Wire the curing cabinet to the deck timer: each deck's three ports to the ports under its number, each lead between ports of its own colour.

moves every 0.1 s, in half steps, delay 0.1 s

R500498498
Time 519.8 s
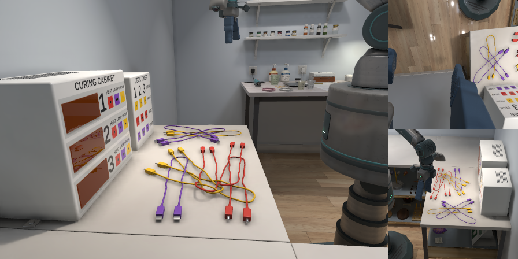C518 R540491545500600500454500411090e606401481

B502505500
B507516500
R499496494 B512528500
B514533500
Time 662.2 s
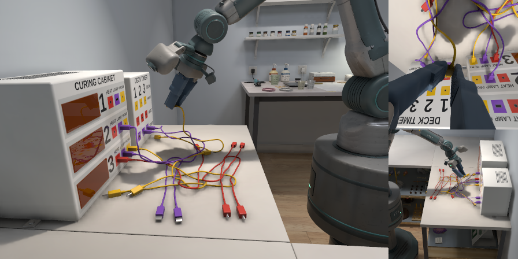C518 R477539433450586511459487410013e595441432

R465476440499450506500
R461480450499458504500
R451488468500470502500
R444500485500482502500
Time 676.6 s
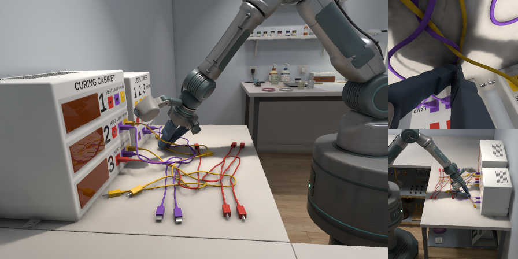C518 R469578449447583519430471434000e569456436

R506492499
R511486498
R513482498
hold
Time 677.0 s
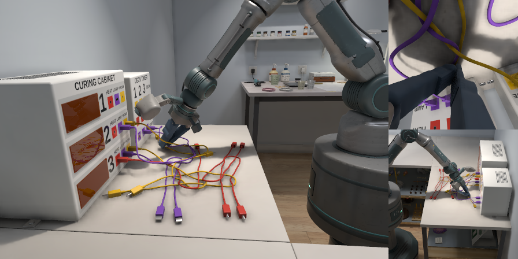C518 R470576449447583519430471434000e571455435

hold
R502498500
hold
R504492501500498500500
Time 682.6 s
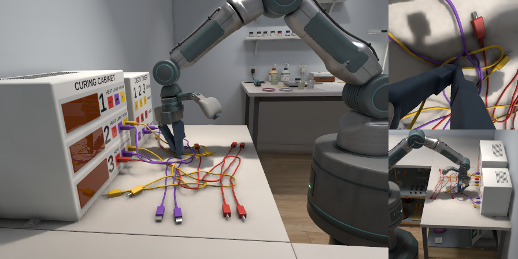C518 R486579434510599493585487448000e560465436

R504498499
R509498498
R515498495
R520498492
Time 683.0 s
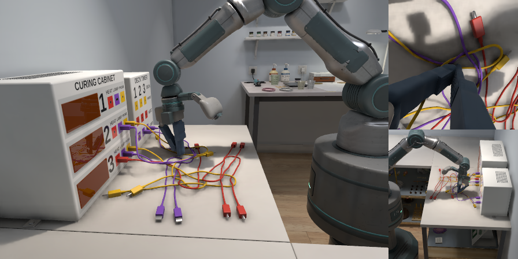C518 R487579433510599493585488448000e561464436

R525498488
R529500487
R531498488
R533498488
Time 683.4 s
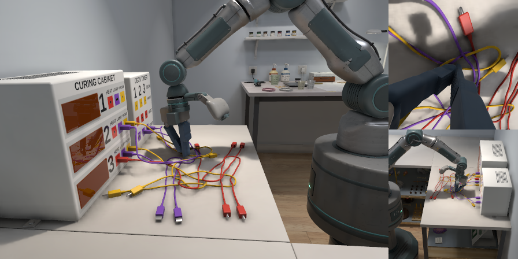C518 R492579431510599493585488448000e564461435

R531500488
R529498487
R525498488
R520498492
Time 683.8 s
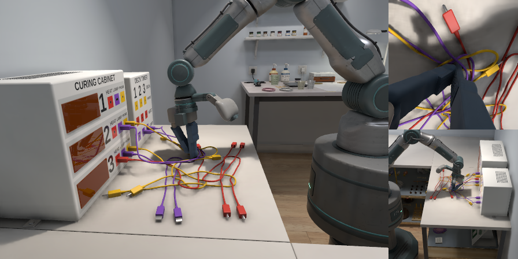C518 R498579428510599493585488448000e567458434

R511498496500500500500
hold
hold
R502492502
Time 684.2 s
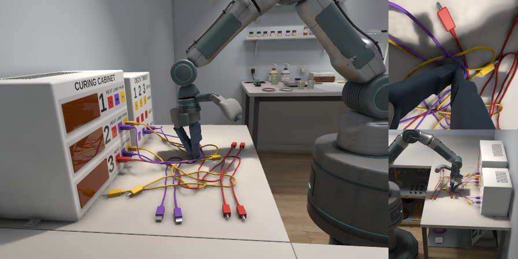C518 R499579427510599493585488448000e568457433

R498486502
R491472506
R486460510
R490452512500504500500
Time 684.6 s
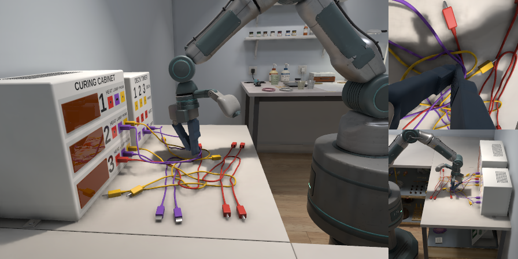C518 R497574428510599493585488448000e569457434

R495452513502506500500
R493456527502512502500
R485464544502518502500
R473476564504524501500
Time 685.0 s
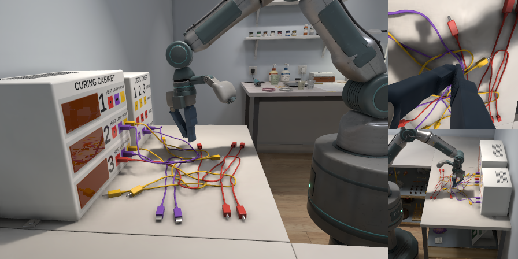C518 R494565434509599493580489441000e572454436

R463486578506526501500
R457496587506528503500
R454500591506528503500
R454504589506528503500
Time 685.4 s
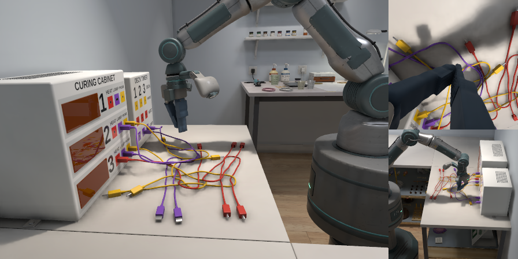C518 R485564452507600495566492425000e566459444

R455508585506526503500
R461508574506524501500
R470510559506520501500
R480516541504512503500
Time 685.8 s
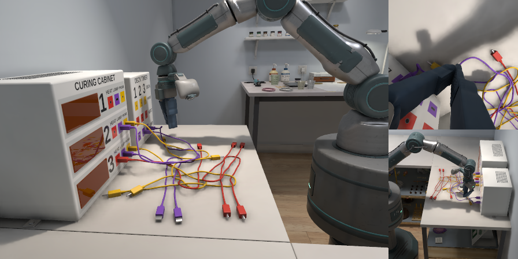C518 R476567468506600498552495414000e560467451

R490520522502506502500
R496514509
hold
hold
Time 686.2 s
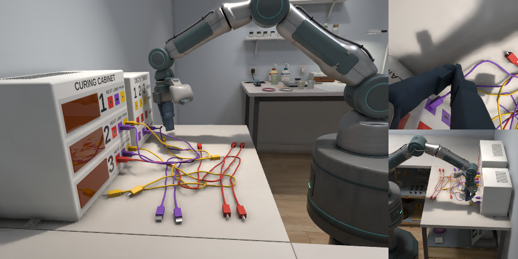C518 R474570471505600498549496413000e558470452

R498506500504510501500
R492516498504520503500
R493520497504522503500
R496518497502518500500
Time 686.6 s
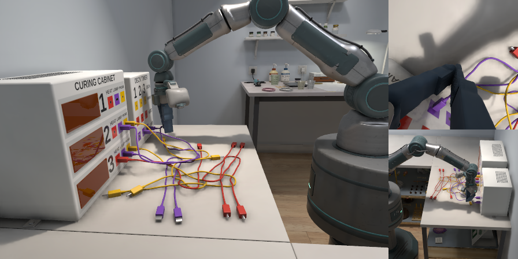C518 R473573471504600500539498408000e557471452

R497514495502514500500
R494510497502510500500
R498502498500506502500
hold
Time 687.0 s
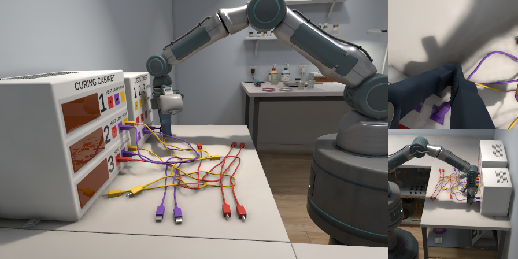C518 R472576470504600501532499405000e555473451

hold
R502498500
hold
hold
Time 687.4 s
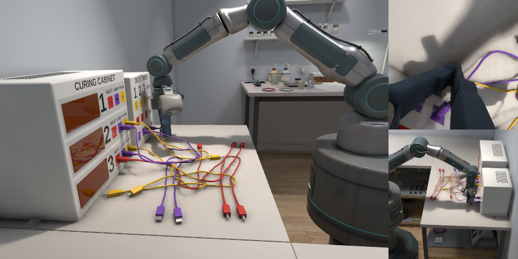C518 R472576470503600500531499405000e555473452

R502498500
R502500500
R502502500
R502504500
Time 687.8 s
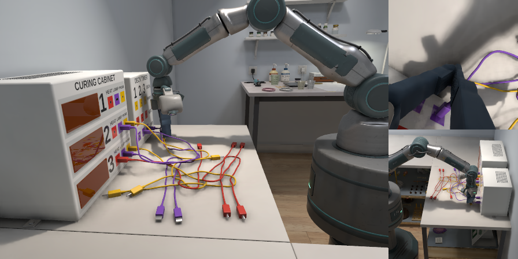C518 R472576470503600500531499405000e555473452

R502504500
R504502501
R502498500
R502498500
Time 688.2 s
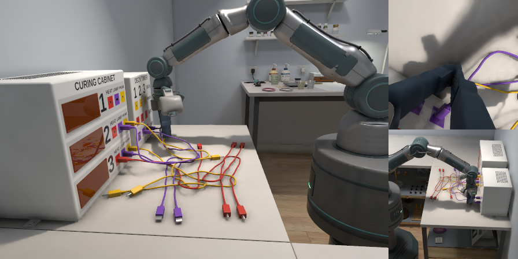C518 R472577470503600500531499405000e555473452

hold
hold
hold
hold
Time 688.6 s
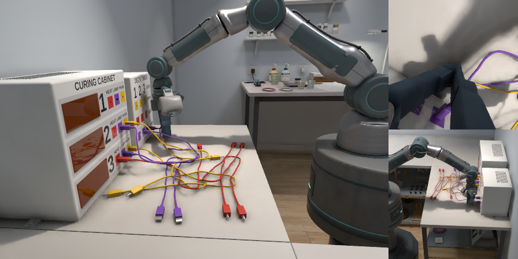C518 R472577470503600500531499405000e555473452

hold
hold
R502500500
R504500501
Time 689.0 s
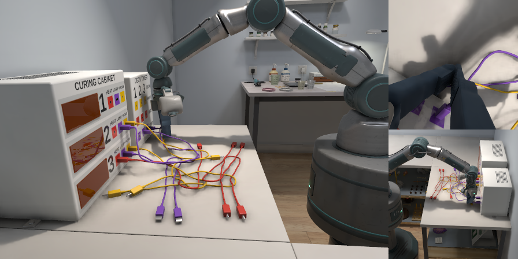C518 R472577470503600500531499405000e555473452

R505502505
R508502510
R513502517500502498500
R518502522500504498500
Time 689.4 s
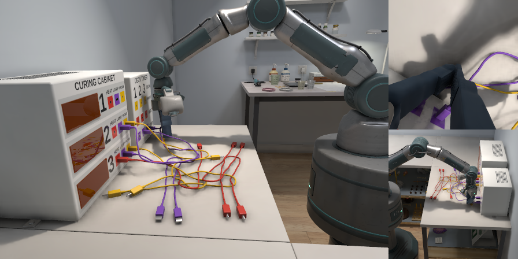C518 R473577471503600500531499405000e555473452

R523502527500506500500
R529502530500506500500
R535498529500506498500
R538494526502506500500
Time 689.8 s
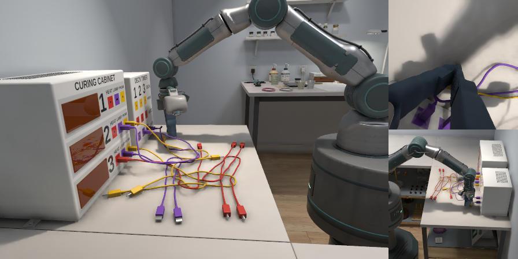C518 R478578477504600500527499404000e558470455

R543498520502508500500
R546500517500508500500
R548500513500508500500
R549500509500508500500
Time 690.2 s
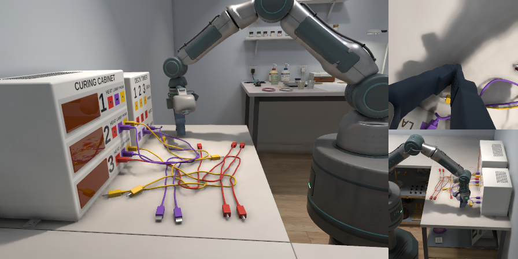C518 R487578481503600500522499402000e564465457

R548500503500506500500
R547502499500506498500
R545502496500506500500
R544502496500506500500
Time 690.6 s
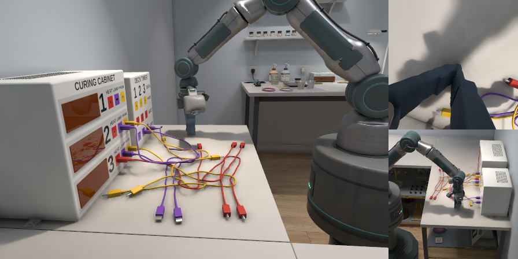C518 R497579481503600500517499401000e569460456

R538500495500506500500
R530500493
R523500494500504500500
R517502495
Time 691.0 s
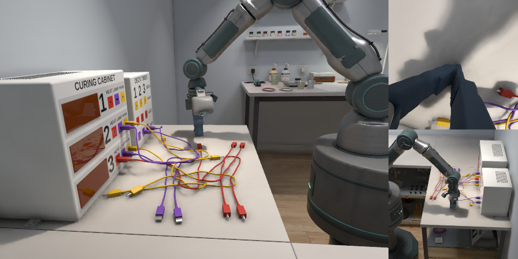C518 R503580480503600500513500401000e573456456

R511500498
hold
hold
hold
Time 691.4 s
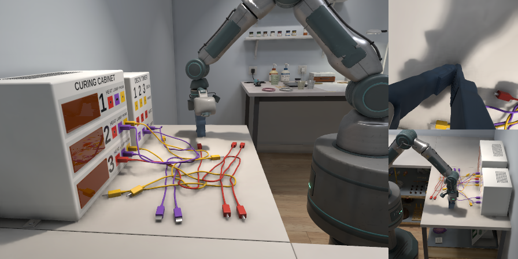C518 R504580480503600500513500401000e573456456

R502490500
R500482500500500500537
R496470497500504502500
R491464494499508506500
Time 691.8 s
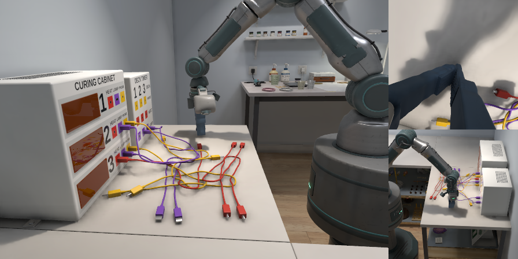C518 R504577479503600500512499401009e575455455

R479466492498516512500
R466474487497524518500
R452478485495534524500
R443480481498540530500
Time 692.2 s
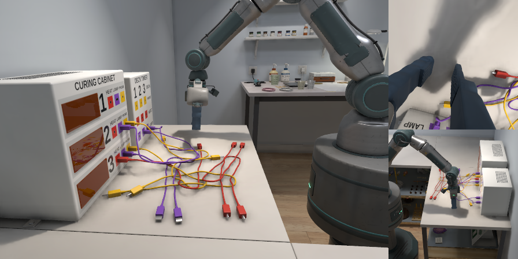C518 R497571477491600498495498400037e577452454

R439480480500544533500
R441480480502544533500
R442484485506542532500
R445488488509540528500
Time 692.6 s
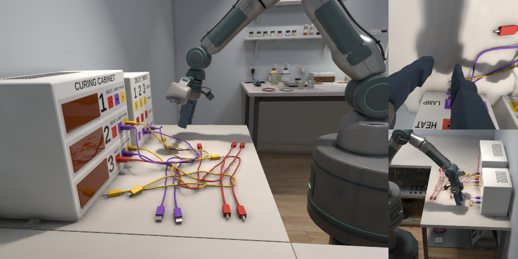C518 R483568473469595507464495407037e579451449

R454492487508534524500
R463498491506526520500
R472506497503516515500
R478512500502510509500
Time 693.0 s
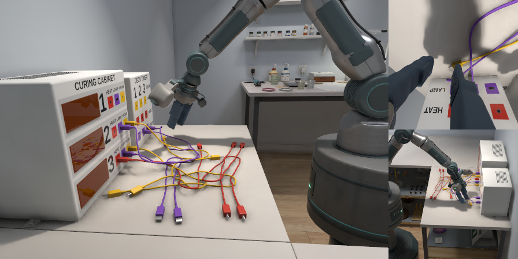C518 R474568471459589518447493416037e576452446

R487508502
hold
hold
hold
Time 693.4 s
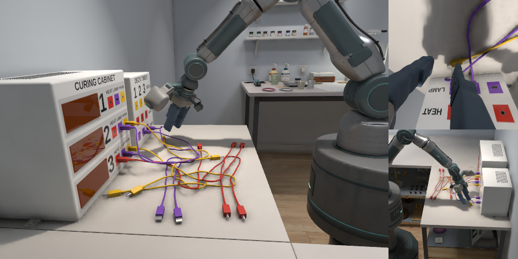C518 R473569471458588520445492417037e574453445

R499510504
R494522509
R490524508
R487516502500500502500
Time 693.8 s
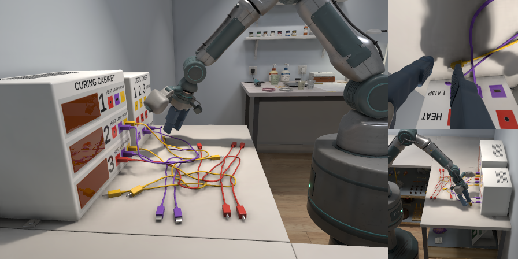C518 R471573473458588520445493417037e571455446

R485508493
R484502489
R481500484
R481500482
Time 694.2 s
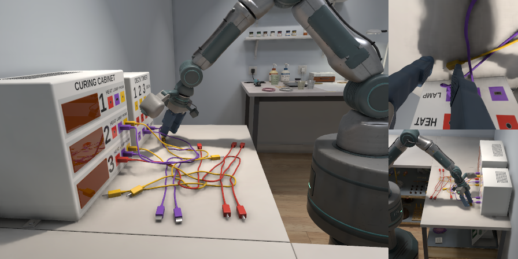C518 R467575471457588520445492417037e568458446

R487500485
R495502493
R500506498
R502510500
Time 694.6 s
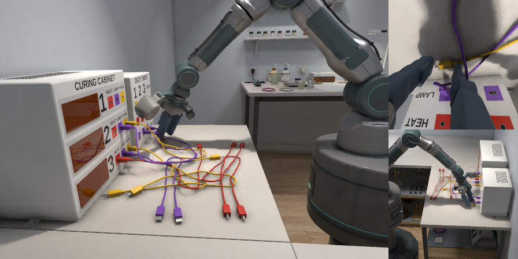C518 R465576469457588520445492417037e567459445

R502510500
R502510500
hold
hold
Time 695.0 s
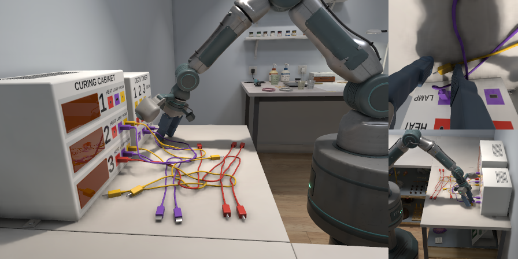C518 R465577468457588520445492417037e566460445

hold
R504504503
R506502503
R509502506
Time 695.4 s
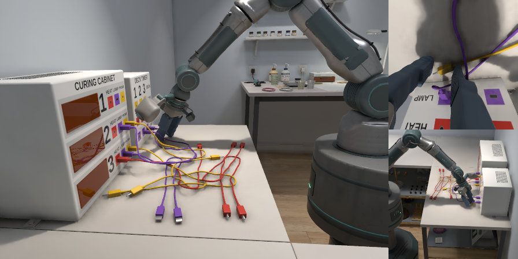C518 R465577469457588520445492417037e566460445

R514502511
R519502516
R523502521
R524502521
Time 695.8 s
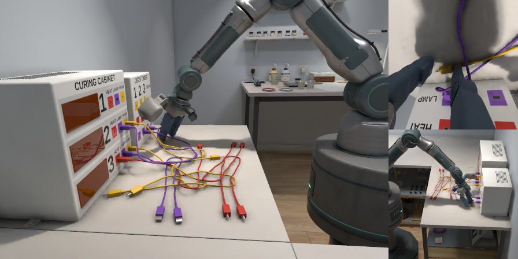C518 R468577471457588520445492417037e568459446

R524500521
R521498516
R518498514
R511498508
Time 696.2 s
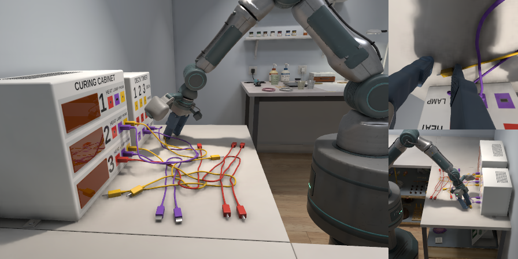C518 R472577474457588520445492417037e570457448

hold
hold
hold
R502492500
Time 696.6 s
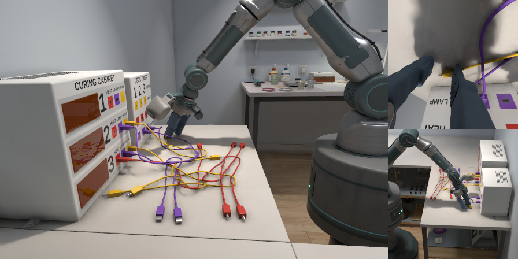C518 R472577475457588520445492417037e570457448

R498484500500502500500
R488482498
R478488496
R474494499502500500500
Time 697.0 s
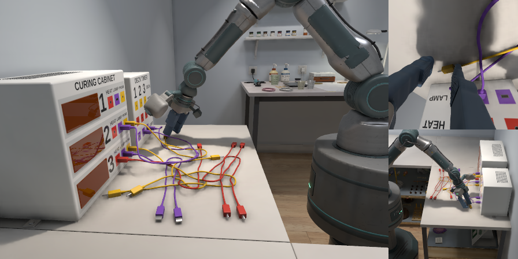C518 R470575474457588520444492417037e569457447

R477500504502500502500
R485504503
R493508503502500502500
R498510502502500502500
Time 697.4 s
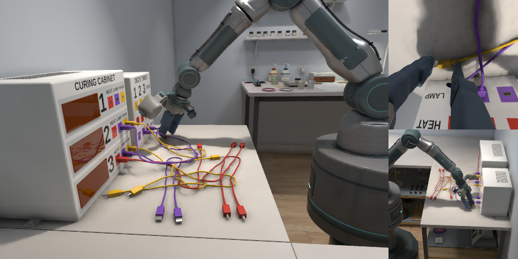C518 R466576475457588521444492417037e567460447

R502510500
R508506502
R514500501
R522496500498506498500
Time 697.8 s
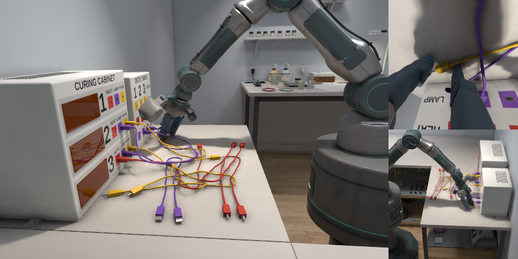C518 R467578475456587521444492417037e567460447

R528498501498512498500
R530498504498516498500
R532498504497516495500
R532498504497516495500
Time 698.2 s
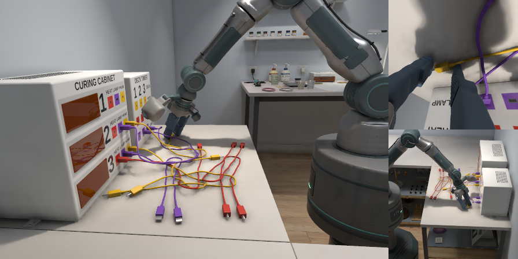C518 R473578476461589524436492424037e569458447

R528498505496514497500
R520498504498508498500
hold
hold
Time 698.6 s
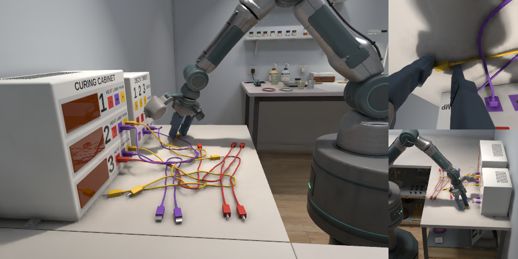C518 R476578476464590526431492428037e570457447

hold
R507498505500502500500
R514496511498504500500
R521496516498506500500
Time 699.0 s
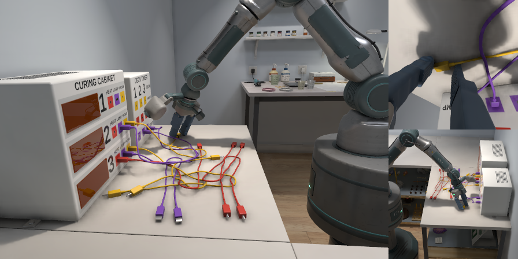C518 R478578477464590526430492429037e570456447

R529496520498508500500
R535498521496512497500
R539498522496512497500
R543498520496512497500
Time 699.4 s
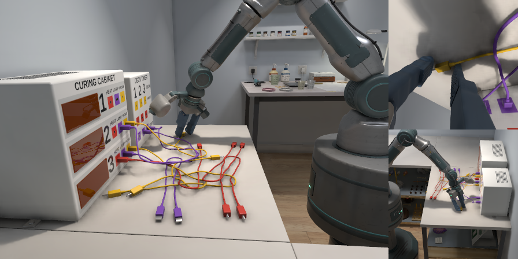C518 R484578482467591526425492435037e573454449

R546498517498514498500
R544498513498514498500
R543500508496512497500
R537498507496510497500
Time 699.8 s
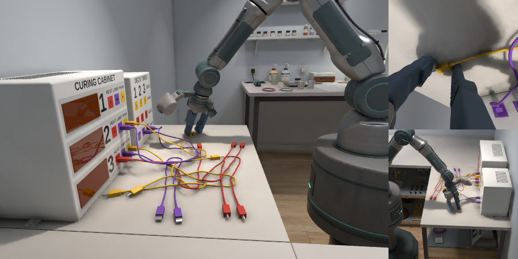C518 R493579484471592527419492442037e577452450

R532496504498508498500
R522498500500506498500
R514498501
R506498499500502500500
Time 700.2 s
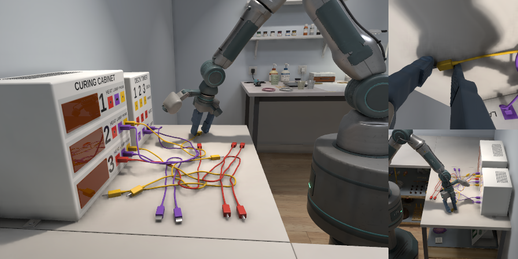C518 R498578485473592528416492446037e579450450

hold
hold
R502498500
hold
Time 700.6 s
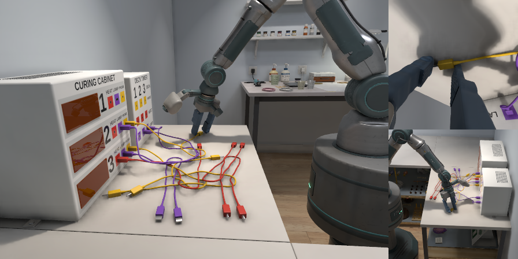C518 R498578485474592528416492446037e579450450

R500494502
R498490502
R496478501
R498468500500500500484
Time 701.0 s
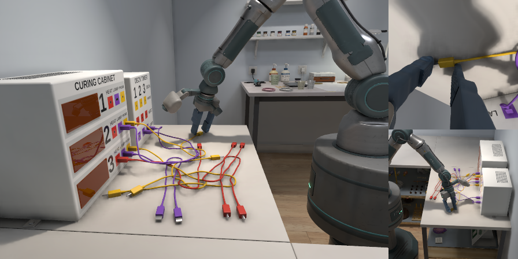C518 R497577485474592528416492447037e580450449

R503460493
R510458481500504500500
R511456465500512500500
R510458447500520500500
